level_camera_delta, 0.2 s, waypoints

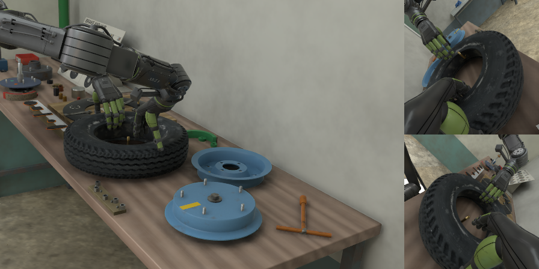R -113 502 1297, 4 100 3, -60 0 80, 96, tips 15 -12 123, 21 105 124, 4 106 126, -12 107 122, -28 105 102. L -275 534 1524, 3 100 4, -59 -1 81, 77, tips 16 0 125, 22 -92 126, 5 -92 126, -12 -94 122, -28 -93 108. Base. Camera 607, 2 34 94, 100 -7 0

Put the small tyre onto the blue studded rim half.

R506470502500505500500t500499501i500500501m500500500r500500500l500500500 L501495498499499499485t504451492i499524499m499512499r500506501l499500500
